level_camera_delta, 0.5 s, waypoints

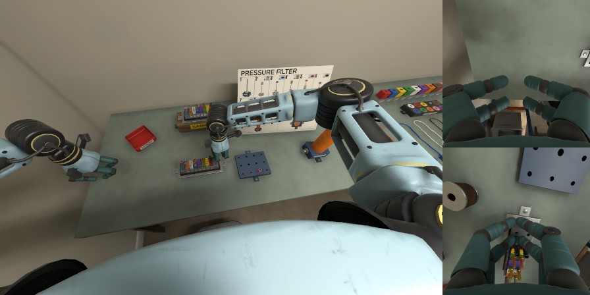R -9 557 308, 0 100 -1, 35 -1 -94, 0, tips 19 -7 130, 19 7 130, -19 10 131, -19 -9 131. L -405 486 188, 0 100 0, 98 0 19, 20, tips 19 18 109, 19 -18 109, -19 -18 109, -19 18 109. Base. Head -11 58. Camera 622, 0 85 52, 100 0 0

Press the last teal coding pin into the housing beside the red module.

R500504500t500501499i500498498m500495498r500505498 L501499500500500499499t500500500i500500500m500500500r500500500 B500500500
